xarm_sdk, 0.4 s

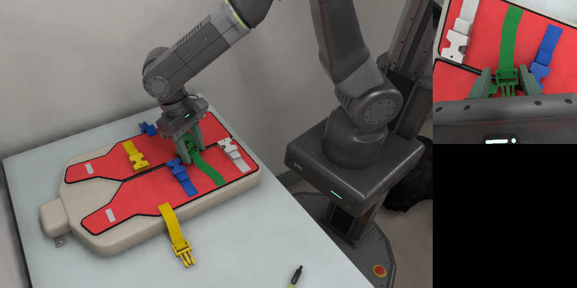R 418 -216 81, -8 31 -95, 97 26 0, 46. Camera 798 310 746, -47 -54 -70, -76 65 1
arm.set_servo_cartesian([418.0, -216.1, 80.9, 179.9, -18.9, 104.8])
arm.set_gripper_position(356)

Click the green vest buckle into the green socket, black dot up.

arm.set_servo_cartesian([417.9, -216.2, 81.4, 179.6, -18.5, 104.9])
arm.set_gripper_position(47)
